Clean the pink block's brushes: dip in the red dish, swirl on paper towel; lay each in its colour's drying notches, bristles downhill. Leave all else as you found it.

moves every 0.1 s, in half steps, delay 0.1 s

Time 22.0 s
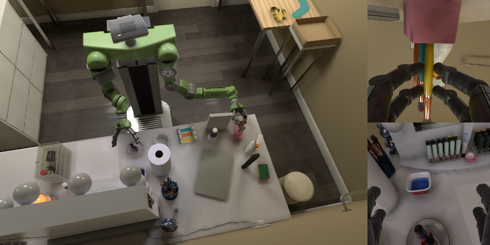C564 R422823368514551415401512491126t518426647i518574647m482574647r482426647e382842470 L611843414518498402598505517010t518513647i518487647m482486647r482513647e523846478

Lt500493497i500510496m500508497r500492497
Lt500485492i500523488m500520489r500480489
Lt500477488i500533481m500531482r500470481
Lt500475487i500535479m500533480r500468480
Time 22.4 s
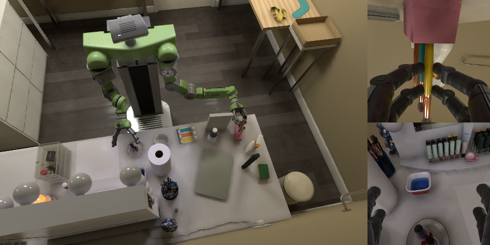C564 R422823368514551415401512491126t518426647i518574647m482574647r482426647e382842470 L611843414518498402598505517007t518511647i518488647m482487647r482510647e523846478

Lt500476487
hold
Lt500477487
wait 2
L499488502
L499476502
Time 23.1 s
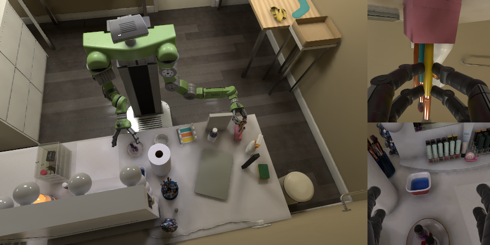C564 R422823368514551415401512491126t518426647i518574647m482574647r482426647e382842470 L611843414518498402598504517005t518510646i518488647m482488646r482509646e523846478

L499460502
L499450502
L501436504
L501430504
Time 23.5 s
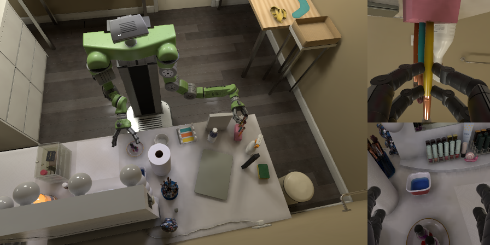C564 R422823368514551415401512491126t518426647i518574647m482574647r482426647e382842470 L611836415518498402598505518005t518510646i518488647m482488646r482509646e523845478

L499426502504504499500
L496424501510508500500
L492408502515510502500
L488396501518510506500
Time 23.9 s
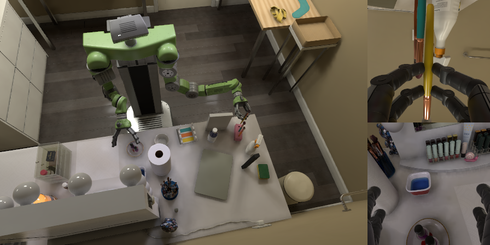C564 R422823368514551415401512491126t518426647i518574647m482574647r482426647e382842470 L611822415515501401599504515005t518510646i518488647m482488646r482509646e527841478

L480390484518500516500
L472396464513490528500
L464410437503482538500
L457428418493478547500
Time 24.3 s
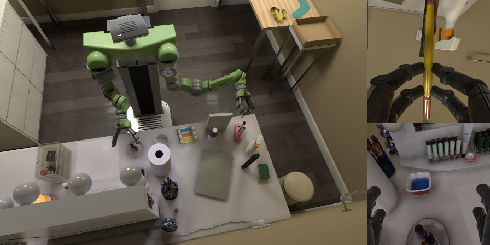C564 R422823368514551415401512491126t518426647i518574647m482574647r482426647e382842470 L608801412514515402598514516005t518510646i518488647m482488646r482509646e533832476

L439450414490478552500
L423466422488482552500
L407480434493490553500
L405490450497500552500
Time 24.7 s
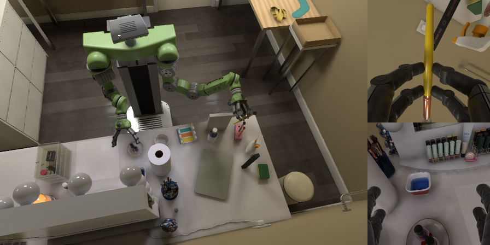C564 R422823368513551415401512491126t518426647i518574647m482574647r482426647e382842470 L596790395523517404584547528005t518510646i518488647m482488646r482509646e527831468

L419494465500506549500
L436494475503510545500
L458492482506510533500
L474490488506510523500
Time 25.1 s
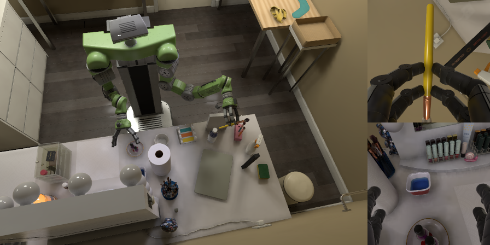C564 R422823368514551415401512491126t518426647i518574647m482574647r482426647e382842470 L579788386515523404562573527005t518510646i518488647m482488646r482509646e521830465

L489492497503506514500
hold
L499498502500502500500
hold
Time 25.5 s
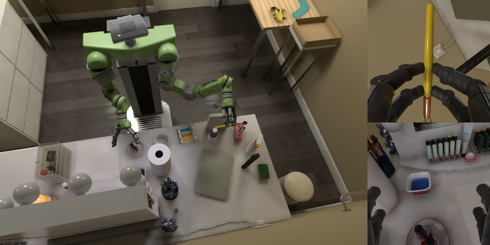C564 R422823368514551415401512491126t518426647i518574647m482574647r482426647e382842470 L576787384508527404554580527005t518510646i518488647m482488646r482509646e522826464

hold
B500499500
B499493500
B497482500
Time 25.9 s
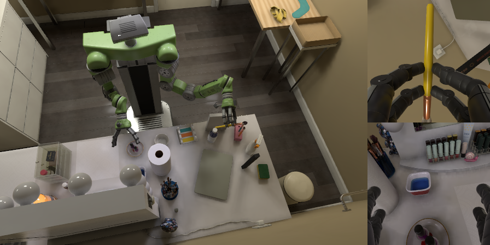C564 R422823368514551415401512491126t518426647i518574647m482574647r482426647e382842470 L576787384507527404555579526005t518510646i518488647m482488646r482509646e522826464

B495469500
B493457500
B492447500
B490439499
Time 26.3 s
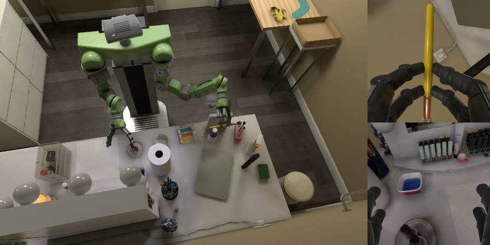C564 R411823368513551415401512492126t518426647i518574647m482574647r482426647e371842470 L565788384507527404555579526005t518510646i518488647m482488646r482509646e511826464

B490436499
B490435500
L500498502 B490437500
Lt500478488i500535478m500533480r500470482 B491442500
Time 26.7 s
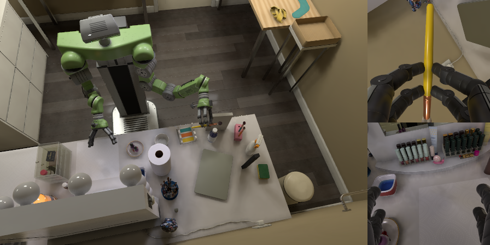C564 R383823367514551415401512492126t518426647i518574647m482574647r482426647e344842469 L538787383507527404555579526005t518510646i518488647m482488646r482509646e484826463

B492449500
B494459500
B495470500
B497484500
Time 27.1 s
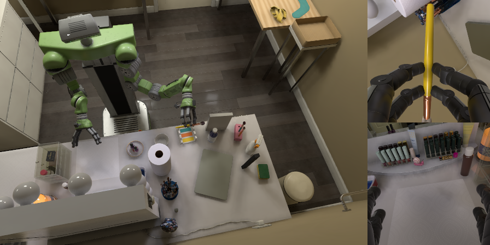C564 R361823367514551415401513491126t518426647i518574647m482574647r482426647e322842469 L515787383507527404555579526005t518510646i518488647m482488646r482510646e463826463

hold
hold
hold
hold
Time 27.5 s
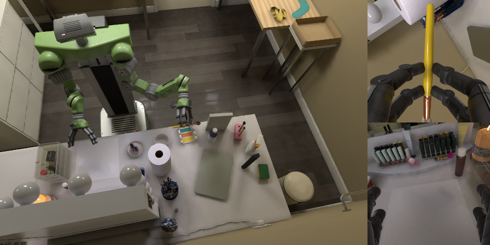C564 R357823367514551415401512491126t518426647i518574647m482574647r482426647e318842469 L512787383507527404555579526005t518510646i518488647m482488646r482510646e458826463

hold
hold
hold
hold
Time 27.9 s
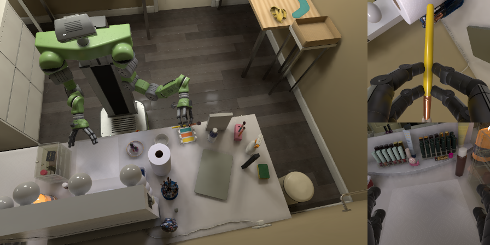C564 R357823367514551415401512492126t518426647i518574647m482574647r482426647e318842469 L512787383507527404555579526005t518510646i518488647m482488646r482510646e459826463

L486502495506494509500
L468502487513486517500
L439500478515478527500
L416498476515472535500
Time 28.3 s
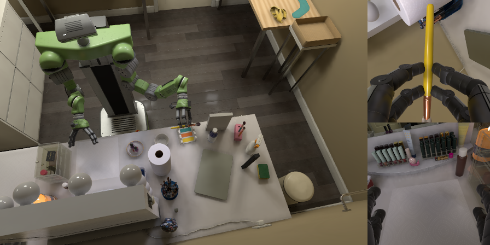C564 R358823367513551415401512492126t518426647i518574647m482574647r482426647e318842469 L509788382509532406549581532005t518510646i518488647m482488646r482510646e457826462

L394498471513466544500
L381496470510464549500e437492479
L374498467507464552500e442496473
L373502464501462555500e447502468
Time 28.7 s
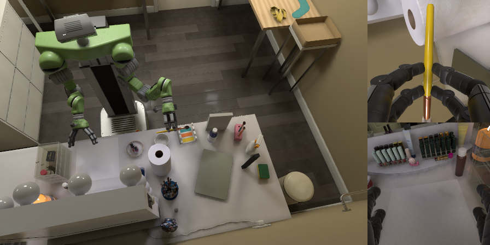C564 R357823367513551415401512492126t518426647i518574647m482574647r482426647e318842469 L489789376519545413514587547005t518510646i518488647m482488646r482510646e444824458

L374508459496460557500
L379512454492460558500
L386522446490460560500
L396530437486460561500
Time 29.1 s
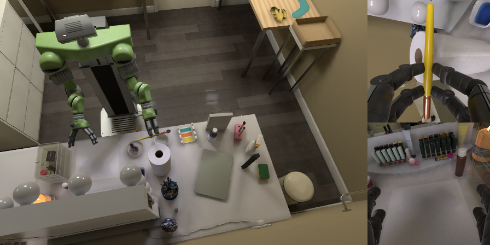C564 R357823367513551415401512492126t518426647i518574647m482574647r482426647e319842468 L464790367525552418466584543005t518510646i518488647m482488646r482510646e432824453

L412542427483460562500
L428550419478462561500
L447562410474464560500
L462570404471466559500
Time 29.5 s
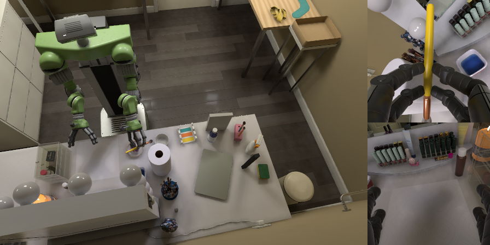C564 R357823367513551415401512492126t518426647i518574647m482574647r482426647e318842468 L445799352525554419424563518005t518510646i518488647m482488646r482510646e424826450

L480576404471470557500
L493578407468476553500
L502572419468484547500
L509564436469488541500
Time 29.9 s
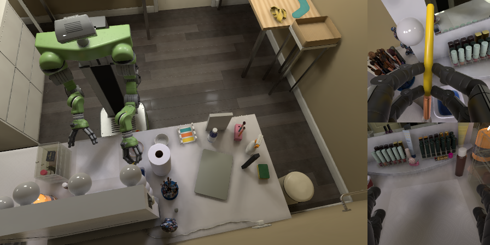C564 R357823367514551415401512492126t518426647i518574647m482574647r482426647e318842468 L439814332523547415404528490005t518510646i518488647m482488646r482510646e422831446

L511548460473494532500
L510532481477498522500
L507516494486500512500
hold
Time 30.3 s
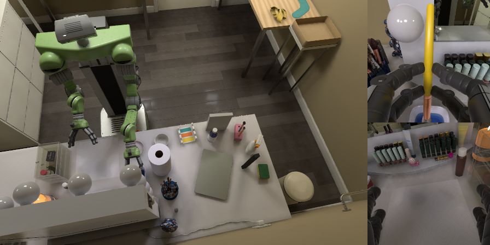C564 R357823367514551415401512492126t518426647i518574647m482574647r482426647e318842468 L440824322518536408402502482005t518510646i518488647m482488646r482510646e423837447

hold
hold
hold
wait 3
L501522504
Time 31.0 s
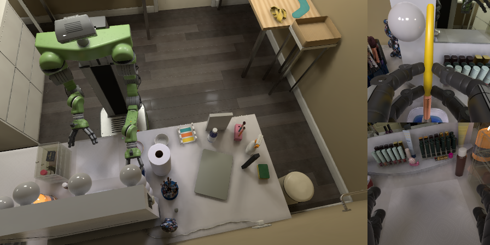C564 R357823367514551415401512492126t518426647i518574647m482574647r482426647e318842468 L440825322517535408402500482005t518510646i518488647m482488646r482510646e423838448

L499546504
L499560504
L499558504
L500552502
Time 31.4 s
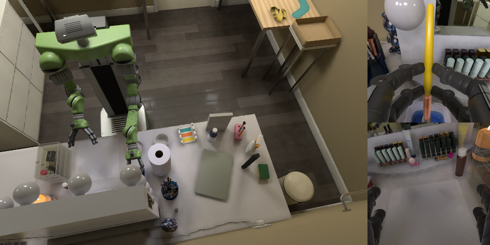C564 R357823367514551415401512492126t518426647i518574647m482574647r482426647e318842468 L440833322517535408402500482005t518510646i518488647m482488646r482510646e423841451

L500538502t500479489m500533479
L500522502
L499514502
hold
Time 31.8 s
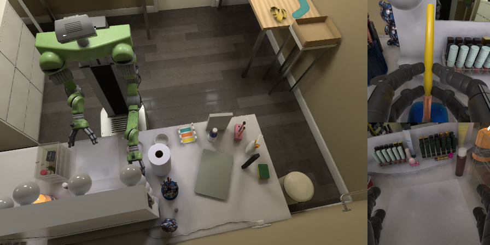C564 R357823367514551415401512492126t518426647i518574647m482574647r482426647e318842468 L440841322517535408402500482005t518510646i518488647m482488646r482510646e423843453

hold
hold
hold
hold
